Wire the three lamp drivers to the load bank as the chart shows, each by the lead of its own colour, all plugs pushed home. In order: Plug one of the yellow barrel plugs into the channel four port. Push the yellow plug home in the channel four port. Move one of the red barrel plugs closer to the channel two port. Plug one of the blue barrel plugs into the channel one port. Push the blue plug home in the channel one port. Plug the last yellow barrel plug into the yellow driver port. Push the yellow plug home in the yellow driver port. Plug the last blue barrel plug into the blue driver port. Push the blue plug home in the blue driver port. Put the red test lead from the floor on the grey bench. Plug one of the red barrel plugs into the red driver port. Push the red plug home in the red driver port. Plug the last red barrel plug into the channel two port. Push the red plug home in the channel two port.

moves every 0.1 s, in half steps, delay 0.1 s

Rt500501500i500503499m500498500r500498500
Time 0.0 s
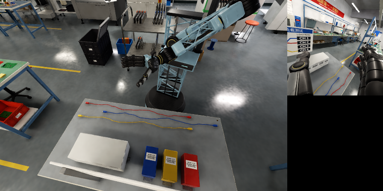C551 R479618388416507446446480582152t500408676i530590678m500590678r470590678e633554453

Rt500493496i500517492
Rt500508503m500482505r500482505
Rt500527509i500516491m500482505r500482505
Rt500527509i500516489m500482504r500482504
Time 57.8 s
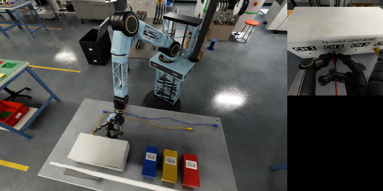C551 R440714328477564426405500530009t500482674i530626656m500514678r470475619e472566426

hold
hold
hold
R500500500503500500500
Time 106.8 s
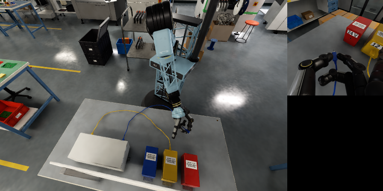C551 R568705338533559427409501459010t500482673i530626656m500515678r470475619e516553408

R416502489503542503500
R414504489503542503500
R412506488504542501500
R408508487504542501500
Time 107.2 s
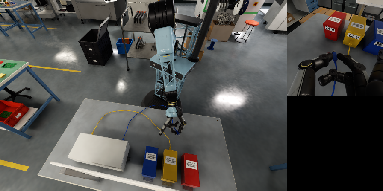C551 R548706335509561422400501490010t500482673i530626656m500515678r470475619e518552409

R401510482506542502500
R396514480507540501500
R393516473506538499500e502506491
R397520471506530499500
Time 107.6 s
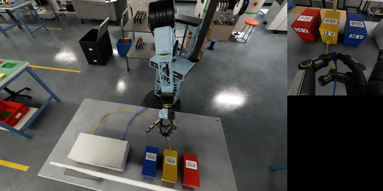C551 R526708330488564424401501517010t500482673i530626656m500515678r470475619e518552409

R414522466504520501500
R436524468
R459520472
R476516478
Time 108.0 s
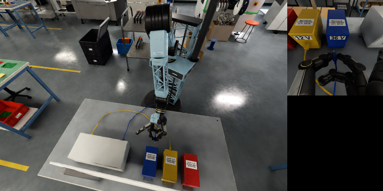C551 R515712325483566426403501523010t500482673i530626656m500515678r470475619e513556406

R491510485
R498506493
R500502497
hold
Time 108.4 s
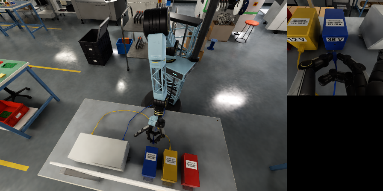C551 R514714323483566426403500523010t500482673i530626656m500515678r470475619e513558405

hold
R500500500
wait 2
R499500492500508500500
R498500483500516500500
R499500476500518500500
R498500477500514500500
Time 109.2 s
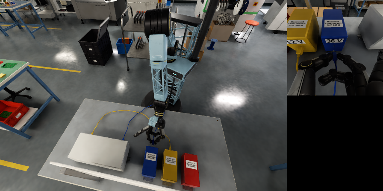C551 R513714320479566428404501529010t500482673i530626656m500515678r470475619e517558403

R495498483500508500500
R497500487
R499498489
R498500490
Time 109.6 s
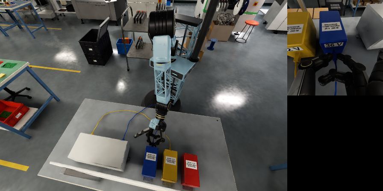C551 R513714317475566429406501533010t500482673i530626656m500515678r470475619e519559402

R498500490
R498500493
R498500493
hold
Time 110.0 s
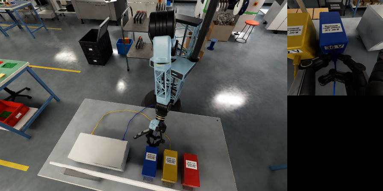C551 R513714316475566429406501533009t500483673i530626656m500515678r470475619e519559402

R498500499
R499500502
hold
hold
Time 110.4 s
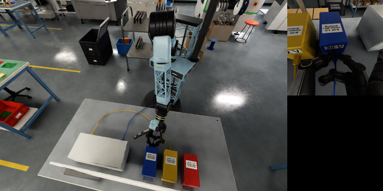C551 R512714316475566429406501533009t500483673i530626656m500515678r470475619e519559402

R500500500t500488500m500505499
Rt500490499
Rt500490499m500505499
Rt500493501m500507500
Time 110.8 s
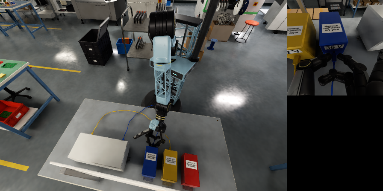C551 R512714316475566429406501533020t500475672i530626656m500519677r470475619e519559402

Rt500496503m500508501
Rm500509501
Rt500499503m500507501
hold
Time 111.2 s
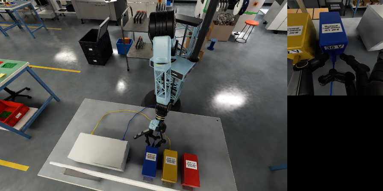C551 R512714316475566429406501533034t500470674i530626656m500527678r470475619e519559402

Rm500502500
Rt500500502
hold
Rt500499501
Rt500498500
R502504504500496500500t500497499
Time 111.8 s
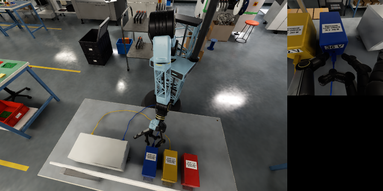C551 R513714316476566429406501533037t500470676i530626656m500530678r470475619e518559402

R506510518500486500500
R510514526500476500500t500498499
R510514529500474500500t500500499
R509510520500480500500t500501500
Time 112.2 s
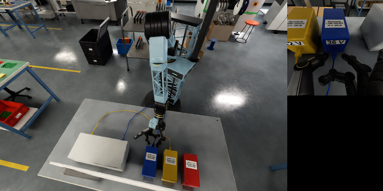C551 R514717321486566426402500519039t500468675i530626656m500530678r470475619e512560403

R506506512
hold
hold
hold
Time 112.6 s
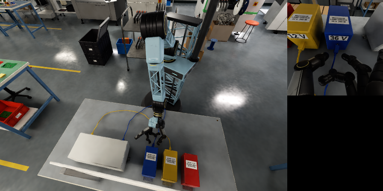C551 R515717321487566426401500517038t500469676i530626656m500530678r470475619e509561404

Rt500513502m500493502
hold
Rt500514500m500493501
Rt500511499m500490500
Rm500490499
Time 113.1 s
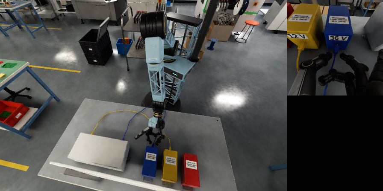C551 R515717321488566426401500517018t500481677i530626656m500523680r470475619e509561404

Rm500489499
Rm500492498
Rt500502499m500491497
Rt500503498m500488496
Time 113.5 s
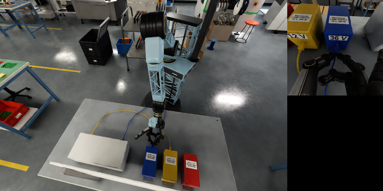C551 R515717322487566426401500517005t500486677i530626656m500514679r470475619e509561404

Rt500504497m500487495
Rt500506497m500487495
Rt500507497
Rt500509497
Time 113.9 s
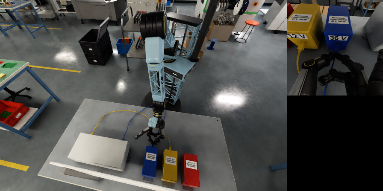C551 R515717322487566426401500517001t500485676i530626656m500510678r470475619e509561404

R496498499
R488496498
R484494495
R489494488
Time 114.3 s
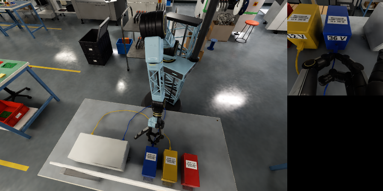C551 R513717322488566426401500517001t500486676i530626656m500510678r470475619e508560405

R494496482
R495498478t500502500m500501500e504504495
R495498475e505504494
R494498472497500500500t500503500e502506494
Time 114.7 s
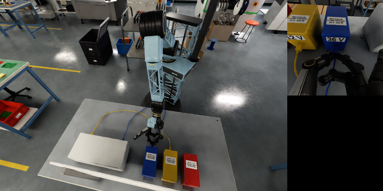C551 R513716320488566426401500517003t500486676i530626656m500513678r470475619e509560405

R495498475m500498500e501506496
Rt500506499m500491499e501506496
R498500499t500509497m500488497
R500500510
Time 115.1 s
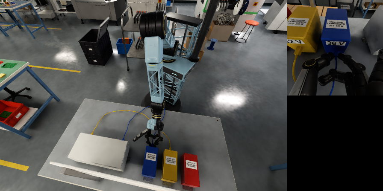C551 R513716318488566426401500517009t500485677i530626656m500517681r470475619e509561404

R500500516
R502500517
R500502516
R499500507
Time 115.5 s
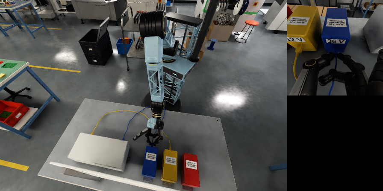C551 R513716320488565425401500517002t500488676i530626656m500514680r470475619e508560405

Rt500499499m500491497
Rt500498499m500490497
hold
Rt500500498m500491497
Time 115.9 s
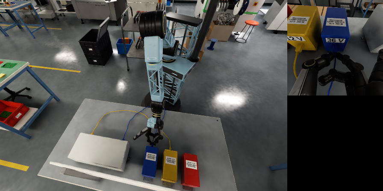C551 R513716320488565425401500517003t500484676i530626656m500511679r470475619e508560405

Rt500504498m500491497
Rt500500498m500508499
Rt500498498m500507499
Rt500497499m500507499
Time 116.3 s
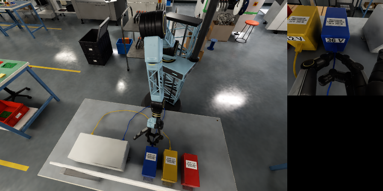C551 R513716320488566425401500517007t500484675i530626656m500514678r470475619e508560405

Rt500497501m500509501
R500500500t500499502m500510501
Rt500501501m500508500
hold
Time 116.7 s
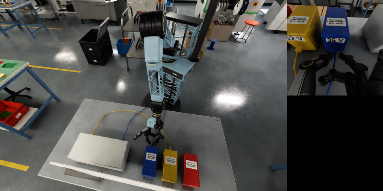C551 R513716320488566425401500517020t500481676i530626656m500524679r470475619e508560405

hold
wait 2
R501486506
R497472513
R487452526
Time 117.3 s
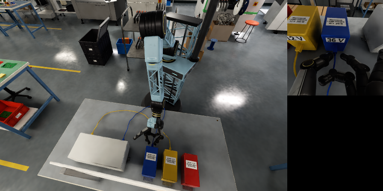C551 R513715321488566425401500517020t500483675i530626656m500526678r470475619e509558406

R473440537501502498500
R449432546503508500500
R430432554503514500500
R416438558504518498500e502440574
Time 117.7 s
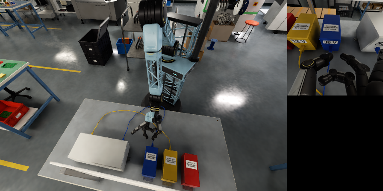C551 R504701330484566427402500522020t500483675i530626656m500526678r470475619e508546419

R410446561504520498500
R408452562506522499500
R407458564506524499500
R404462564507526498500
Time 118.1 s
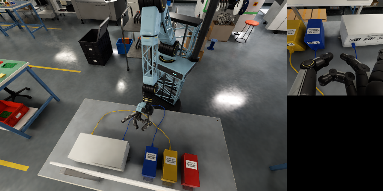C551 R487692341476568431406501534020t500483675i530626656m500526678r470475619e508536433

R406466565505528497500
R406468568505528497500
R408472569507530498500
R406474571507530498500
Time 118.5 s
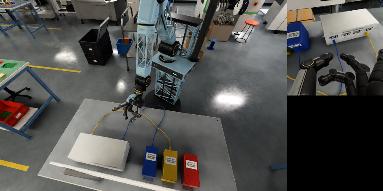C551 R466685356464572441415501553020t500483675i530626656m500526678r470475619e508531443

R409476571505530497500
R408478575507532495500
R409480578507532495500
R414482580507530495500e517488514
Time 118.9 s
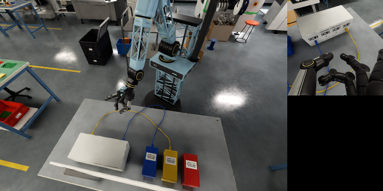C551 R449681369456575450426501568020t500483675i530626656m500526678r470475619e510527450

R415484583505530497500e516490513
R416484584505530497500
R418488588505528497500
R420490589505526497500
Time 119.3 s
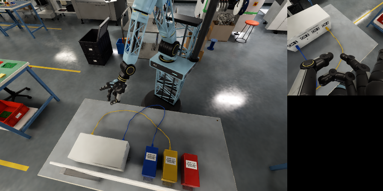C551 R430678388449578464443501582020t500483675i530626656m500526678r470475619e511525454

R424492593504526495500
R427492596504526495500
R431494598504524495500
R435496602503520497500
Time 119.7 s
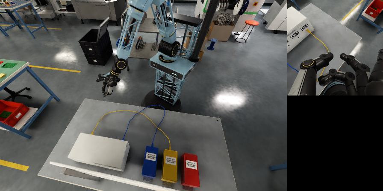C551 R417676404447580473456501590020t500483675i530626656m500526678r470475619e508525457

R441498604503518497500
R450500603501512498500
R460500594501508498500e473498545
R465502590e475498547
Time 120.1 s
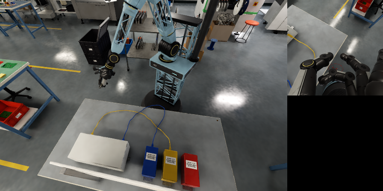C551 R404676426446582480466501594020t500483675i530626656m500526678r470475619e503524466

R473502584e479498548
R483504566
R491502546
R494502529
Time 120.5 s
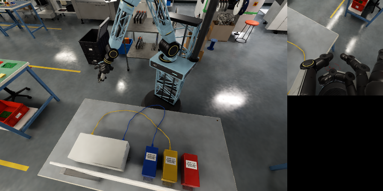C551 R400677440446582481467501594020t500483675i530626656m500526678r470475619e499524475

R496500515
R498500506
hold
hold
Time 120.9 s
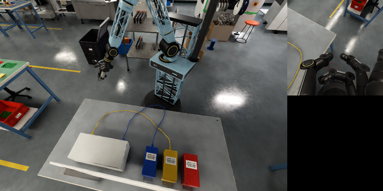C551 R399677442446582481467501594020t500483675i530626656m500526678r470475619e498524477

Rt500500501m500501500r500500502
Rt500490505m500510503r500506521
Rt500469508m500530505r500540555
Rt500440504i500499501m500548503r500605556
Rt500439498m500547498r500632521
